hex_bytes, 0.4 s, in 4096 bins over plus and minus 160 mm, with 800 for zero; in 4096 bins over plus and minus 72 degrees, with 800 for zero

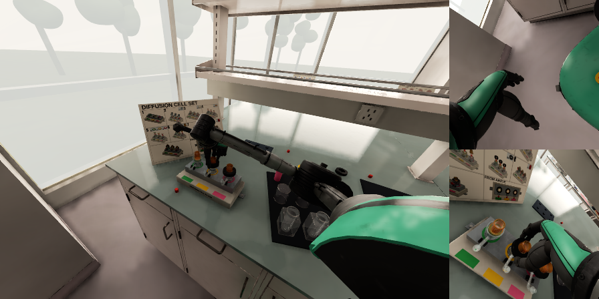R -30 377 492, -1 100 0, 36 0 93, 44, tips 15 16 124, 24 75 125, 6 76 125, -10 43 56, -22 41 51. L -312 925 -182, -7 98 -20, 47 -14 -87, 96, tips 15 12 123, 21 -106 124, 4 -106 125, -13 -107 122, -28 -104 102. Base. Head -32 28. Camera 1344, 3 54 84, 100 -5 0

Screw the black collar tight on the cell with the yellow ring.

8018028037FB7FC74C8737E06BB84081088B81A800887823800800800800800800800800800800800800000800800800800800800800800800800800800800800800800800800800800
